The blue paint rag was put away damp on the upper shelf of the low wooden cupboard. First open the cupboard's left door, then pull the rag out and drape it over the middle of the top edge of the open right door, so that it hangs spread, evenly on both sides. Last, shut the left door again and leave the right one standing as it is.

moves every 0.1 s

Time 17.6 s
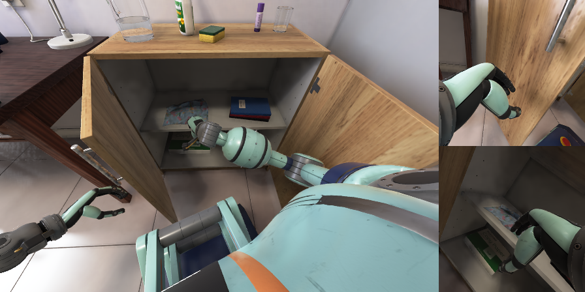C550 R476614360486594531461466586074t515502624i521592625m504592625r488593622e571599305 L422622288571568519517510402036t514478625i521428625m504427625r487427622e367552187

R500509499e496512502 L500509498e499514505
R500505499e497506501 L500505498
Re497501501 L500502499
hold
R501500500
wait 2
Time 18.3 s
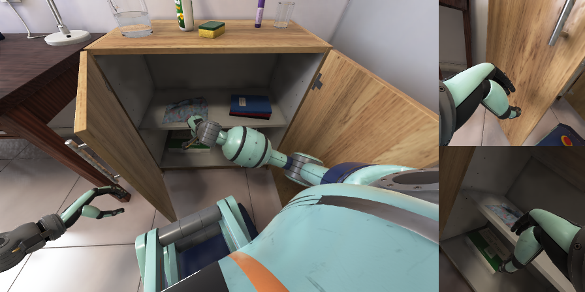C550 R476613360486594531461466586074t515502624i521592625m504592625r488593622e571600306 L422621288571568519517510402036t514478625i521428625m504427625r487427622e367553187

R497502506501500500500t500498500i500502500m500502500r500502500
R494504515502500501500t500496500i500504500m500504500r500503500
R490506524504500502500r500503500
R487507531506500503500
R486508535507500503500
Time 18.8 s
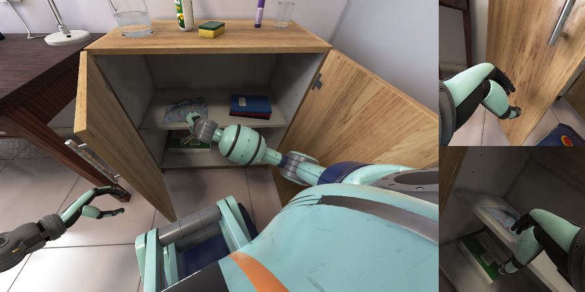C550 R471616371484592537462460584082t515498624i521595625m504595625r488596622e566600307 L422621288571568519517510402036t514478625i521428625m504427625r487427622e367553187

R485509536507499503500
R485511534506499503500
R486514529505500503500e478497505
R489515519
R494514508
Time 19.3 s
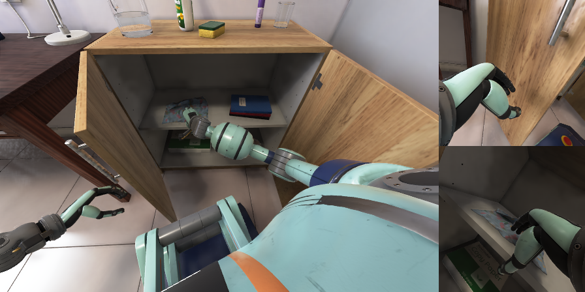C550 R463623388480587545464451579082t515498624i521595625m504596625r488596622e557599309 L422621288571568519517510402036t514478625i521428625m504427625r487427622e367553187

R497511502
R499508500
R500507499
R501506499
R501503499
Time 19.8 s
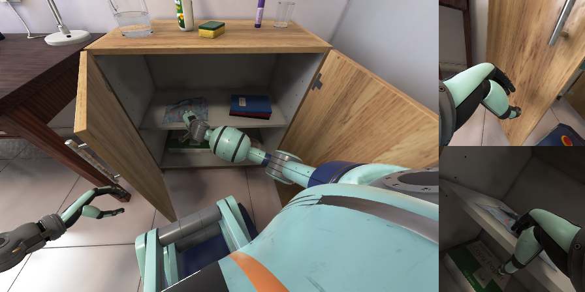C550 R462628389479587545464451579082t515498624i521596625m504596625r488596622e555600308 L422621288571568519517510402036t514478625i521428625m504427625r487427622e367553187

hold
Rm500499500
Ri500499500
R500501499500500500500t500501500i500497500m500498500r500499500
R501501498501500500500t500505500i500494500m500494500r500495500
R502501497501500501500i500493500
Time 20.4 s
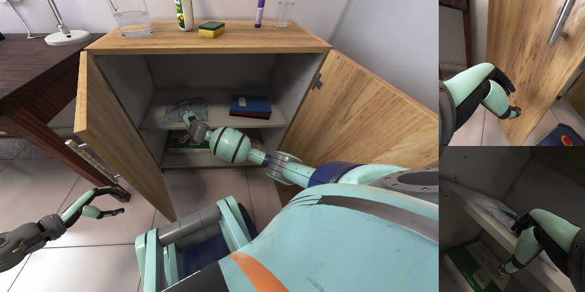C550 R462628389479586546464449578082t515499624i521595625m504596625r488595622e556601307 L422621288571568519517510402036t514478625i521428625m504427625r487427622e367553187

R502501496502500501500t500504500i500493501r500495500
R502502495504500501500t500504500i500492501m500494501r500495500
R502502494504500502500t500504500r500495500
R502502494504500502500t500504500i500495500m500495500r500495500
R503502495505500502500t500504500i500495500m500495500r500495500
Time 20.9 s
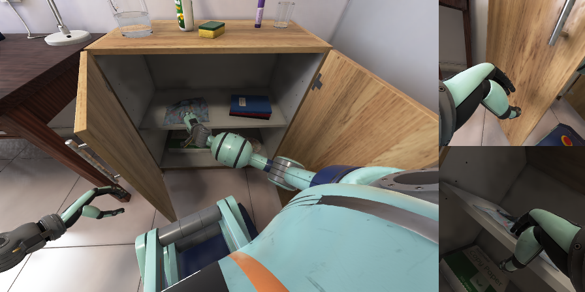C550 R463628388476582552466443575068t515506625i521589626m504590626r488587622e557604304 L422621288571568519517510402036t514478625i521428625m504427625r487427622e367553187

R503502495505500502500t500504500m500495500r500495500
R502502495505501503500t500504500i500495500m500495500r500495500
R502501495506500503500t500504500i500495500m500495500r500495500
R503501495506500502500t500504500i500495500m500495500r500495500
R503501495506500502500t500504500i500495500m500495500r500495500
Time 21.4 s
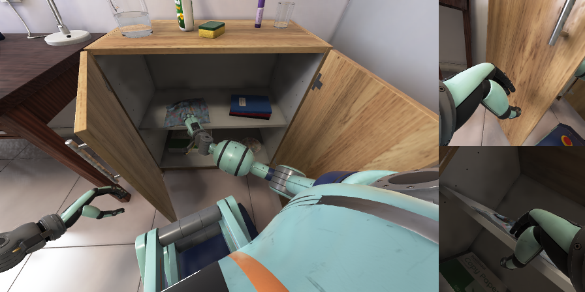C550 R464628386472574561469433567056t515512625i521584625m504584626r488579622e558608298 L422621288571568519517510402036t514478625i521428625m504427625r487427622e367553187

R502501495506500503500t500504500i500495500m500495500r500495500e497505493
R502500495505500503500t500504500i500495500m500495500r500495500
R502500495505500502500t500504500i500495500m500495500r500495500
R502500496505500502500t500504500i500495500m500494500r500494500
R502499496505500502500t500504500i500495500m500494500r500494500
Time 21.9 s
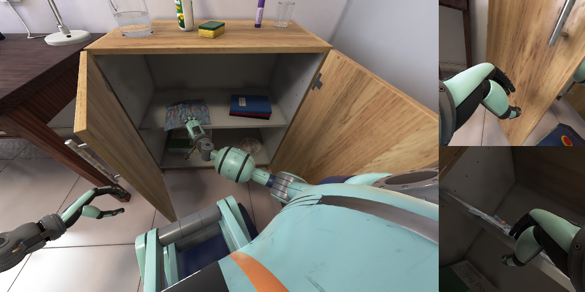C550 R465628384469566568472425560044t515518625i521577625m504577626r488574622e559611293 L422621288571568519517510402036t514478625i521428625m504427625r487427622e367553187

R502499496504500502500t500504500i500495500m500494500r500494500
R501499496504500502500t500504500i500495500m500494500r500494499
R501499496504500502500t500504500i500495500m500494499r500493499
R502499497503500502500t500504500i500495500m500493499r500494499
R502498497502500502500t500505500i500494500m500494499r500494500
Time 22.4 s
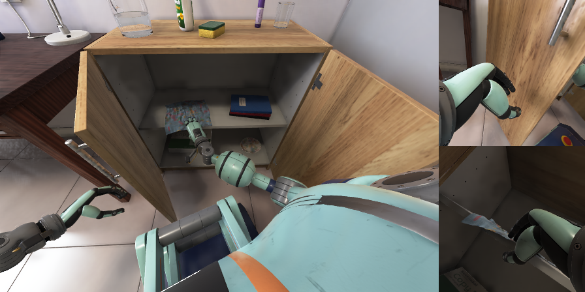C550 R465627382467559573475420554031t515524625i521571626m504570626r487567622e559612290 L422621288571568520517510402036t514478625i521428625m504427625r487427622e367553187

R502498497t500505500i500494500m500494500r500495500
R502498498501501500500t500505500i500494500m500494500r500494500
R502498498501501500500t500505500i500493500m500494500r500493499
R501497498t500505500i500493500m500493500r500494499
R501497498t500505500i500492499m500493499r500494499
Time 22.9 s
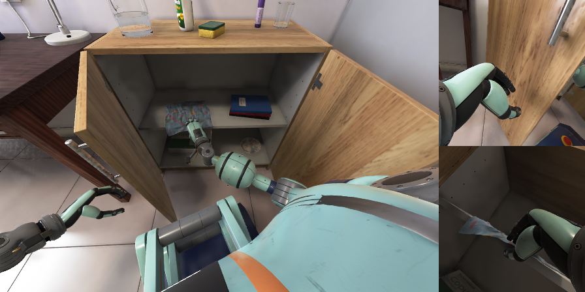C550 R466625382466558575476418552016t516531625i521563626m504563626r487560622e559613289 L422621288571568519517510402036t514478625i521428625m504427625r487427622e367553187

R502498498t499505500i500492499m500493499r500494500
R502498498t499505500i500492499m500493499r500495500
Rt500505500m500493500r501494500
Rt500505500i500494500m500493499r501493499
R501500499t500506500i500495500m500497499r501493499
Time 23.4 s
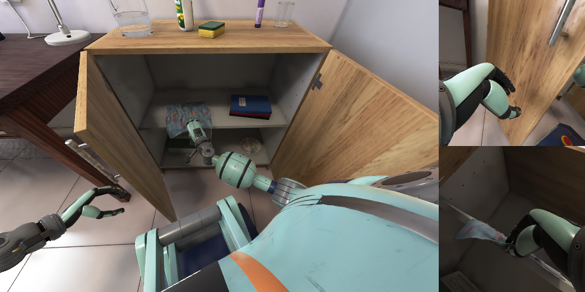C550 R466624381466557575476418552002t515538625i521554626m504557627r487554623e560613289 L422621288571568520517510402036t514478625i521428625m504427625r487427622e367553187

Rt500507500i500494499r500493499
Rt500507499i500494498r500498499
Ri499496499m500497499r501497498
Rt501509496i499493497m500496498r501495498
Rt502514494i498490496m501494497r501496498
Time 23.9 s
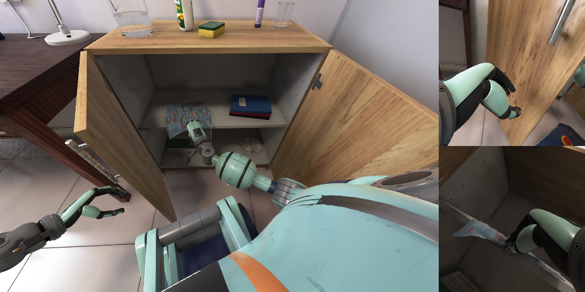C550 R466624381467557575476418552000t514540626i521551626m504556626r487552623e560613289 L422621288571568519517510402036t514478625i521428625m504427625r487427622e367553187

Rt502518493i499488496m501493497r501496498
Rr501495498
Rr501497498
hold
Ri497490496
Rr500498499
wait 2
